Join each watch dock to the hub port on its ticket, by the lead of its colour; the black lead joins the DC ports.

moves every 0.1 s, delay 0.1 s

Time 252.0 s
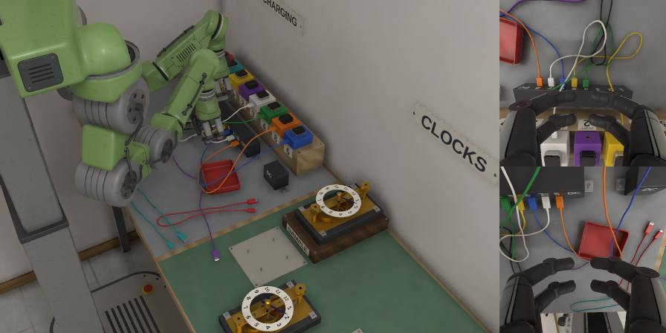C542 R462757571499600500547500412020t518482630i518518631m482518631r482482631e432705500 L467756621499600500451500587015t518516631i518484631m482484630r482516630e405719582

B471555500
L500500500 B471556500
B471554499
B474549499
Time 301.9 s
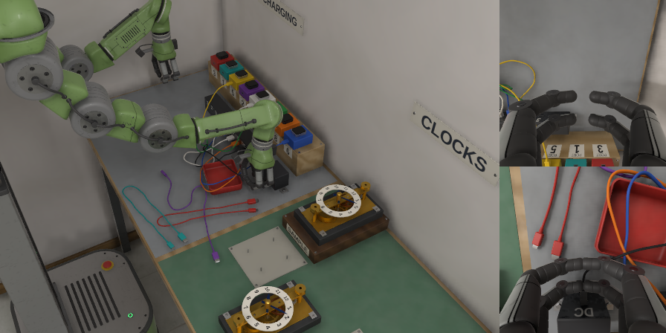C542 R501785545486599493451499587000t518495629i518505629m482507631r482493630e439713522 L430757643500600500458500591015t518516631i518484631m482484630r482516630e367719606

R498498499t500489502i500511502m500509500r500490500 L516499460500522500500
R496490497m500511501r500489501 L519499450500526500500
R492481495m500507502r500494501 L521499445500529500500
R491468495500502500500m500502500 L523499445499530499500
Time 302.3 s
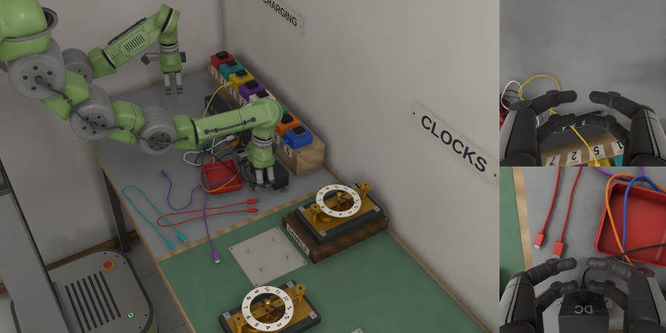C542 R500782544486599493451499587015t518484631i518515630m482517630r482483630e436715521 L438757623499600501494499600015t518516631i518484631m482484630r482516630e369718599

R494459497500507500500m500499500r500501500 L524499445499530499500
R500461501501522499500 L525500446499530500500
R505468505501537497500 L525500447499529500500
R509477507500545496500 L523500451499527499500
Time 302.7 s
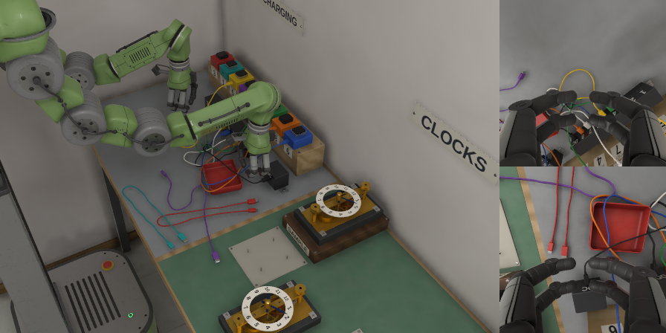C542 R500766544488599498480499598016t518484631i518515631m482516630r482484630e435713520 L449757599499600500538500592015t518516631i518484631m482484630r482516630e376716592

R511483507499546496500 L520499458500523499500
R512486507499546496500 L514499469499517499500
R512486507498545495500 L509499479499511499500
R511487507497541496500 L503499490499506500500
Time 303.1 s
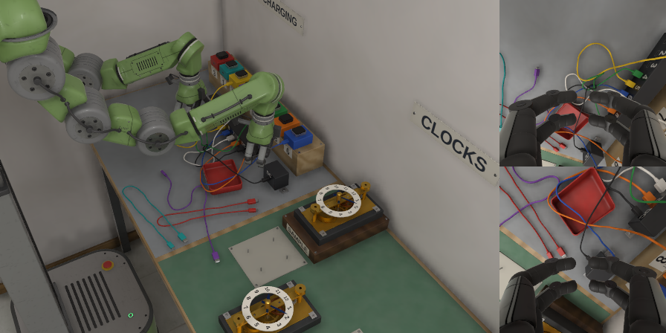C542 R506760547495600502546500589016t518484631i518515631m482516630r482484630e437713520 L456757584499600500562500579015t518516631i518484631m482484630r482516630e381714586

R510489506498535497500
R508492504498526497500
R505494502498517498500 L499500501
R502496501499509499500
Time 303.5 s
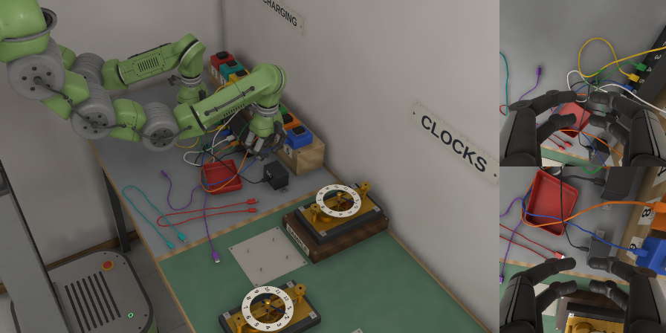C542 R510757549499600500578501563016t518484631i518515631m482516630r482484630e440711522 L456757584499600500563501578015t518516631i518484631m482484630r482516630e382714586

hold
Le497490500
Le497490500
hold
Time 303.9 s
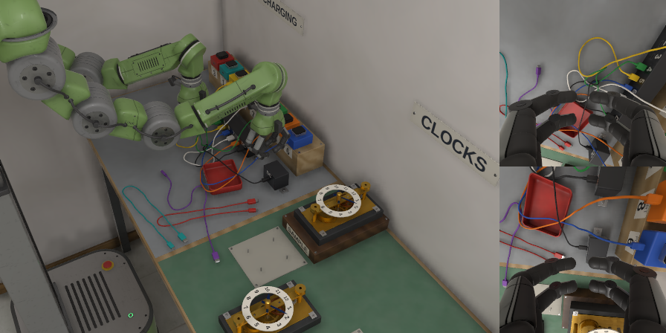C542 R510756549499600500579501561016t518484631i518515631m482516630r482484630e440711523 L456757584499600500563501578015t518516631i518484631m482484630r482516630e382712586

hold
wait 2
L499499501
hold
hold
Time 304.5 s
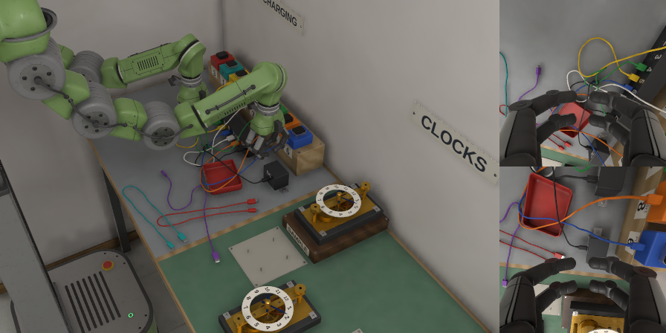C542 R510757549499600500579501561016t518484631i518515631m482516630r482484630e440711523 L457757584499600500563501578015t518516631i518484631m482484630r482516630e382712586

hold
B498498500
B493493500
L498499500 B486485500
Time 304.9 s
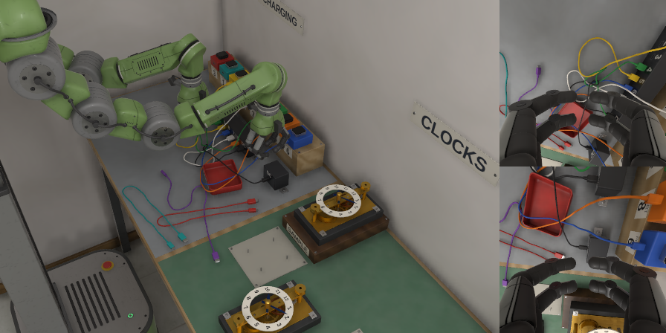C542 R510757548499600499579501561016t518484631i518515631m482516630r482484630e440711521 L456757583499600499563501578015t518516631i518484631m482484630r482516630e381712585

B479477500
L498498495501500499500 B472470500
B466463500
B462458500
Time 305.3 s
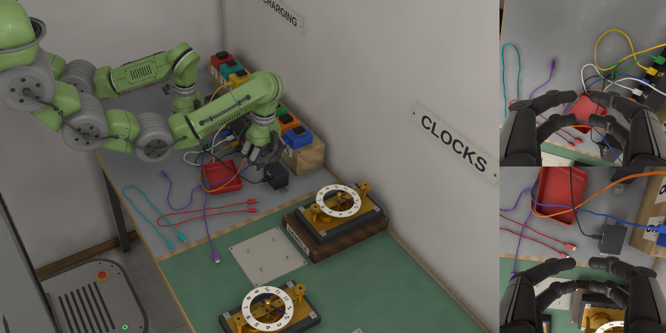C542 R506756532499600500579501561016t518484631i518515631m482516630r482484630e435711505 L452757566500600500563500578015t518516631i518484631m482484630r482516630e376712568

B458454501
B456452501
B455451500
B455451500
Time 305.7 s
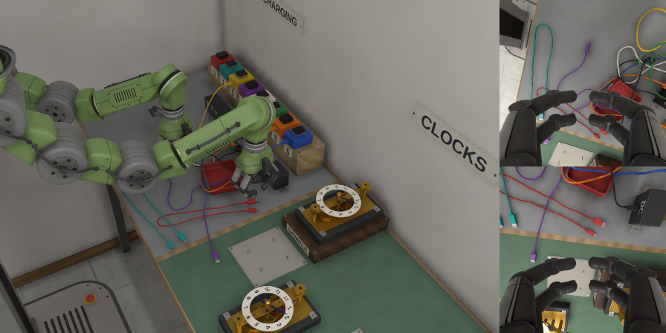C542 R500756504499600500579501561016t518484631i518515631m482516630r482484630e429711478 L446757539500600500563500578015t518516631i518484631m482484630r482516630e370712541

B455452500
B458455501
B461458500
B466463500
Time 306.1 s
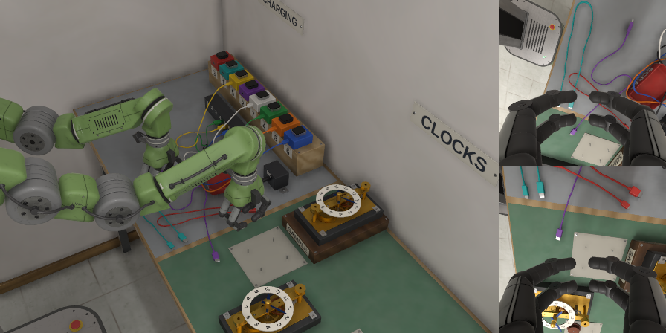C542 R493756478499600500579500561016t518484631i518515631m482516630r482484630e423711452 L439757512500600500563500578015t518516631i518484631m482484630r482516630e364712515

B472469500
B479477500
L499500503 B485484500
B492492500
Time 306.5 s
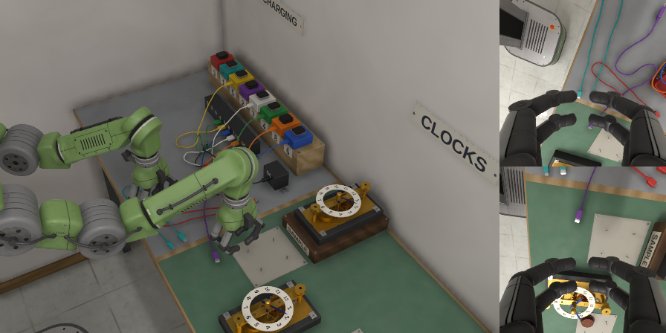C542 R490756463499600500579500561016t518484631i518515631m482516630r482484630e420711438 L436757498500600500563500578015t518516631i518484631m482484630r482516630e361712501

hold
hold
hold
hold
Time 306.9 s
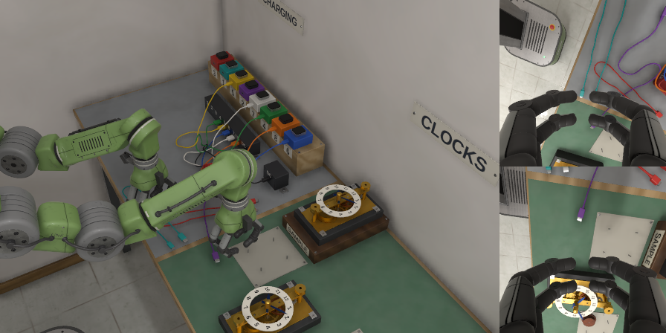C542 R490757464499600500579501561016t518484631i518515631m482516630r482484630e419711437 L436757499500600500563500578015t518516631i518484631m482484630r482516630e360712500

hold
hold
hold
hold
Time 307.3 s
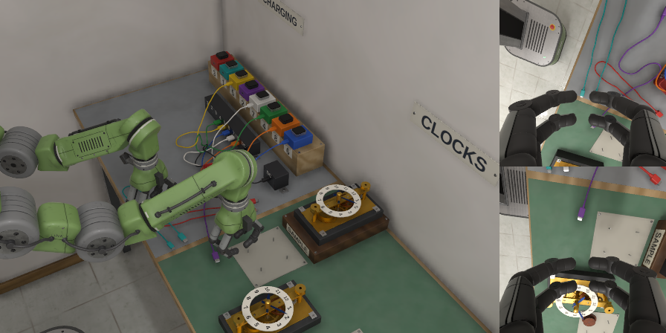C542 R489756463499600500579500561016t518484631i518515631m482516630r482484630e419711436 L435757498500600500563500578015t518516631i518484631m482484630r482516630e360712500

hold
R503504503 L499507501501499501500
R506508504500500499500 L500516500502499502500
R504505503 L501526498503498504500
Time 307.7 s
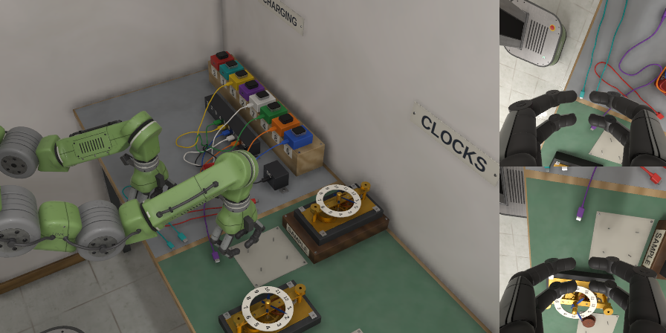C542 R491758464500600500579500561016t518484631i518515631m482516630r482484630e420710437 L435761498498600502562500578015t518516631i518484631m482484630r482516630e361713500

L502532498504497505500
R499499500 L501535499504497505500
L501533499504497505500
L500526499503497504500
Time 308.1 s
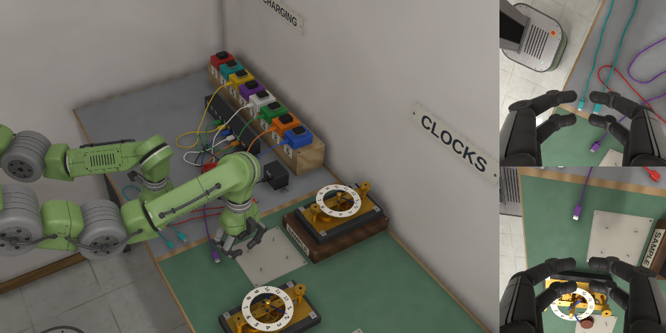C542 R492759464500600500579500561016t518484631i518515631m482516630r482484630e420710437 L436775497489599507558500581015t518516631i518484631m482484630r482516630e366714498

L500517500502498502500
L499508500
L499502500
hold
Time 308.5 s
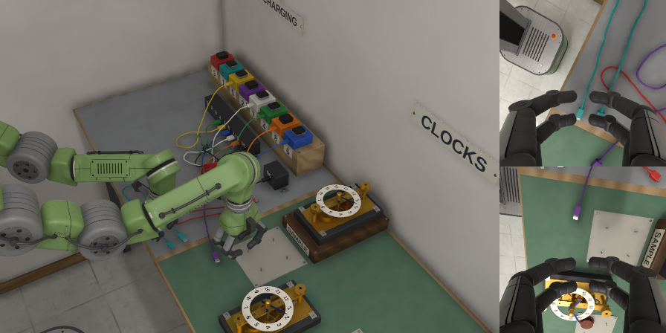C542 R492759464500600500579500561016t518484631i518515631m482516630r482484630e420710437 L437780497487599509557500582015t518516631i518484631m482484630r482516630e368714498

hold
hold
L499503501500501500500
L499507501500503500500
L499513501500504500500
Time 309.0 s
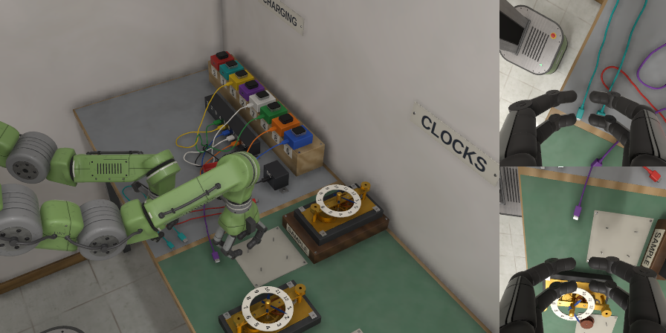C542 R492759464500600500579500561016t518484631i518515631m482516630r482484630e420710437 L437781497487599509558500581015t518516631i518484631m482484630r482516630e368715498

L498517501500504500500
L498517501500503499500
L499515501500502499500
L499511501
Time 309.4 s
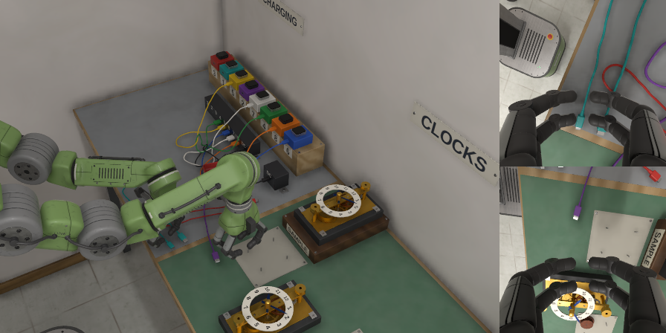C542 R492759464500600500579500561016t518484631i518515631m482516630r482484630e420710437 L437789498488599510562500578015t518516631i518484631m482484630r482516630e368716497

L499505500
L499502500
hold
hold
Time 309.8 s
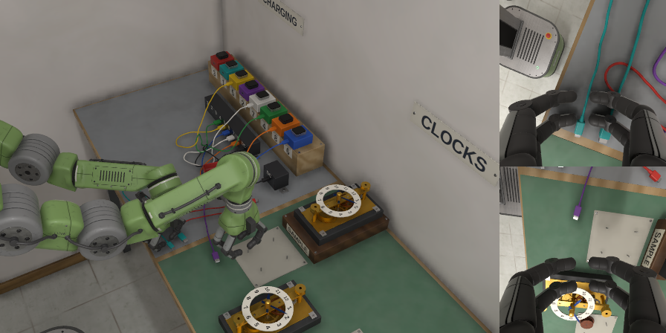C542 R492759464500600500579500561016t518484631i518515631m482516630r482484630e420710437 L437791498488599510562500578015t518516631i518484631m482484630r482516630e368716497

L498501501t500497500i500503500m500502500r500498500
Lt500495500i500505500m500505500r500495500
L497501500i500505500
Lt500496500i500505500m500505500r500496500
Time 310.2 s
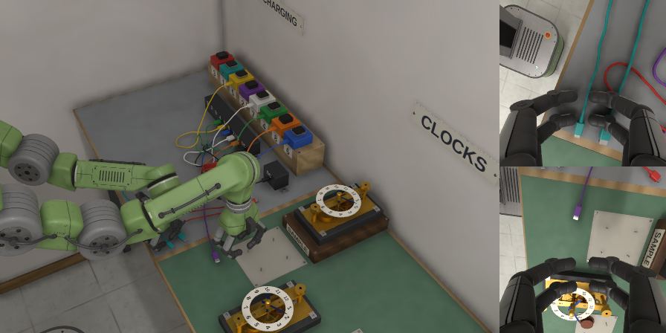C542 R492759464500600500579500561016t518484631i518515631m482516630r482484630e420710437 L437791498488599510562500578009t518512631i518487631m482486630r482514630e368716498

Lt500497500i500505500m500504501r500496501
Lt500497500i500505500m500504501r500496501
L499501501t500496500i500505500m500504501r500496501
Lt500496500i500504500m500505500r500495500
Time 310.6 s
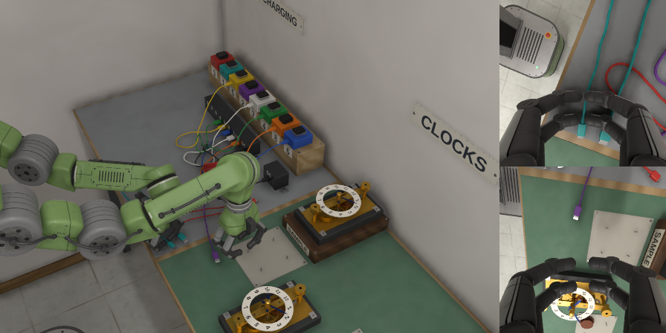C542 R491759464500600500579500561016t518484631i518515631m482516630r482484630e420710437 L437791498488599510562500578000t518509631i518493631m482491630r482509631e368716498

Lt500498500i500501500m500501500r500499500
Lt500497497i500507496m500506497r500494497
Lt500497497m500507497r500494497
hold
hold
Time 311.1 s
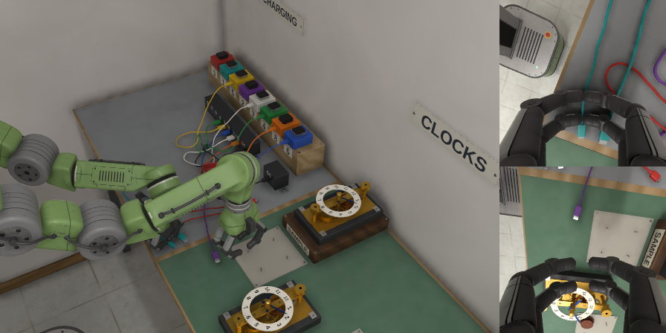C542 R492759464500600500579500561016t518484631i518515631m482516630r482484630e420710437 L437791498488599510562500578000t518507630i518495631m482492630r482508630e368716498

hold
hold
R498499501 L498500501
R492500506 L498491501
R484502513501500501500 L496479503r500494497
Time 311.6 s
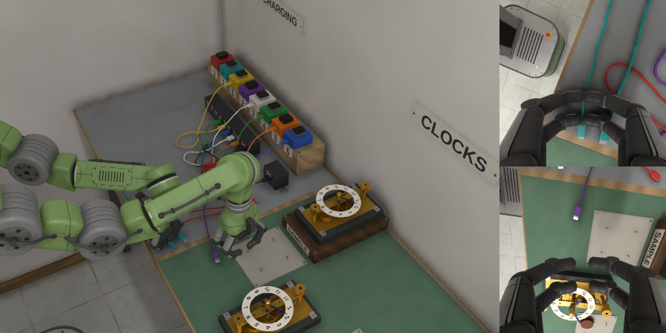C542 R491759465500600500579500561016t518484631i518515631m482516630r482484630e420711437 L437791498488599510562500578000t518507630i518495631m482493630r482508630e368716498

R473504523502500502500 L491466511499500499500t500496498m500506497r500494497
R464505530503500502500 L482461521498501498500i500507496m500507496r500493496
R457507536503500502500 L471467534498500498500t500495497i500508495r500492495
R454508540503500503500 L463477545497500497500i500509495m500508495r500491495
